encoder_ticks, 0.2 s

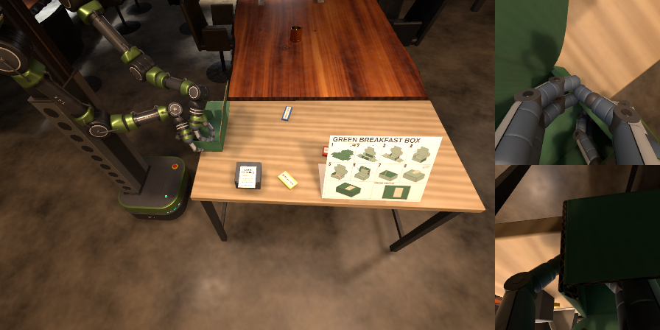R joints -25 6 82 -46 -87 -52, 560 -114 831, 45 0 -89, 1 100 1, 3, tips 0 -12 143, 12 8 142, -12 9 145. L joints -27 33 59 38 -89 63, 616 -125 914, 30 -16 -94, -71 -69 -10, 0, tips 0 4 144, 12 -5 146, -12 -4 146. Torso joints 707. Base. Camera 938 -889 1817, -11 56 -82, 99 8 -7
1763,2116,2982,1520,1063,1460,3,0,-12,143,12,8,142,-12,9,145,1744,2424,2723,2478,1036,2769,0,0,4,144,12,-5,146,-12,-4,146,707,0,0,2048

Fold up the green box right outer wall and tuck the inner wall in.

1765,2118,2975,1523,1065,1459,0,0,1,139,12,-9,132,-12,-3,141,1744,2425,2722,2479,1036,2769,0,0,3,144,12,-5,146,-12,-2,146,707,0,0,2048
